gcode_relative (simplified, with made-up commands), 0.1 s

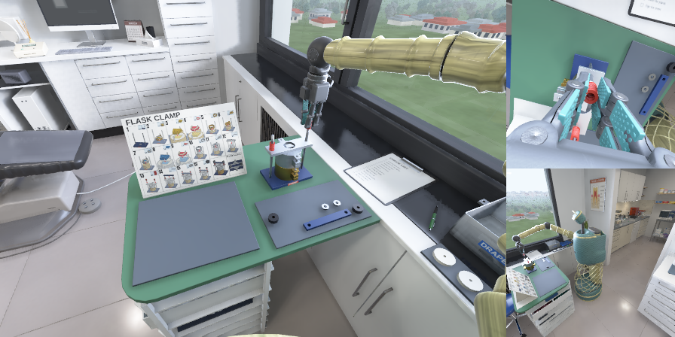R 873 -285 246, 0 0 -100, -96 -27 0, 16. Base. Head -5 40. Camera 135 -9 656, 76 -7 -64, -9 -100 0

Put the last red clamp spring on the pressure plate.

G91 G1 X0.1 Y-0.2 Z-2.5 A0.0 B0.0 C0.0 S9.0
